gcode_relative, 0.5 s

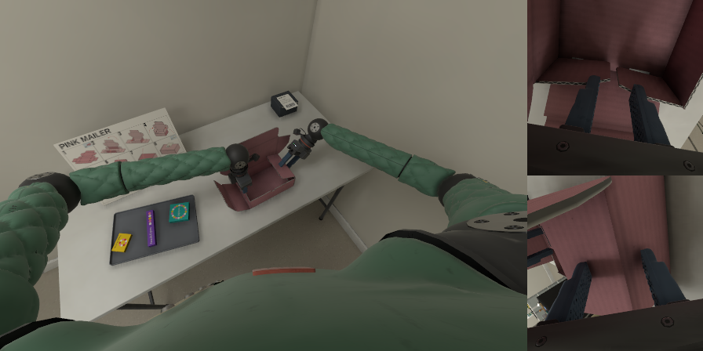R 641 -241 87, -21 68 -71, 21 -68 -71, 52. L 577 -33 79, -3 -1 -100, -96 -28 3, 32. Base. Camera 128 -19 880, 51 -12 -85, -23 -97 0

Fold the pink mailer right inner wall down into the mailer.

T1 G91 G1 X0.0 Y0.0 Z0.0 A0.0 B0.0 C0.0 S52.0
T2 G91 G1 X0.3 Y-0.8 Z-0.5 A-0.4 B0.5 C-0.1 S30.9
